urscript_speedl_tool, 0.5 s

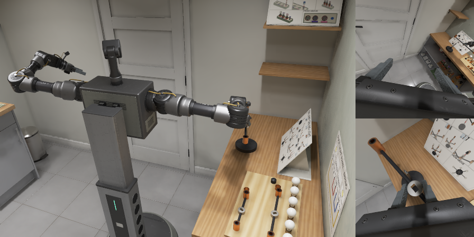R 384 936 1528, 46 75 47, 71 0 -70, 37. L -710 667 1874, 76 56 34, 49 -13 -86, 110. Base. Camera 1186, -3 50 87, 100 5 0

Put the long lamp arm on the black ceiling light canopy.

speedl(in_tool([0.021, -0.071, 0.101, 0.01, 0.00, -0.02]), a=5) # right
rq_move(190) # right
speedl(in_tool([0.000, 0.000, 0.000, 0.00, 0.00, 0.00]), a=5) # left
rq_move(0) # left
set_base([0.000, 0.000, 0.000])
